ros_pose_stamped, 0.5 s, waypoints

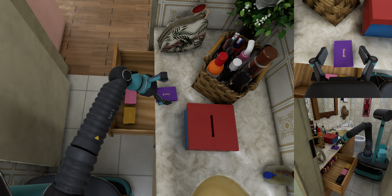R 403 546 301, 76 10 -64, 13 -99 0, 88. Camera 300 218 1062, 3 36 -93, 100 3 4
pose: {position: {x: 0.4027, y: 0.5462, z: 0.3006}, orientation: {x: -0.905, y: -0.058, z: -0.421, w: 0.028}}
gripper: {position: 0.0884}

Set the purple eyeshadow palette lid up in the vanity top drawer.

pose: {position: {x: 0.4031, y: 0.5466, z: 0.2769}, orientation: {x: -0.904, y: -0.056, z: -0.423, w: 0.026}}
